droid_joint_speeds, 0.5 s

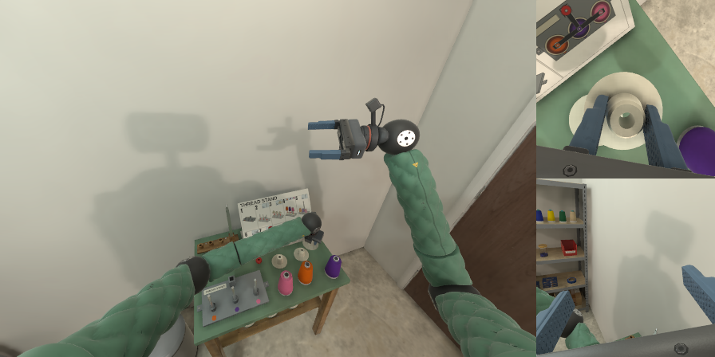R joints 37 35 -6 129 -77 65 -35, 619 -150 712, 18 98 -7, 94 -15 31, 110. L joints 48 3 -72 79 -145 77 35, 762 -257 100, 28 -19 -94, -56 -83 0, 36. Torso joints 865. Camera 155 -10 885, 84 -3 -54, -4 -100 0

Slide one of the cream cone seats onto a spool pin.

[-0.01, 0.00, 0.01, 0.00, 0.01, 0.00, -0.01, 0.00, -0.13, 0.36, 0.07, 0.63, -0.07, 0.28, 0.30, 1.00, 0.000]
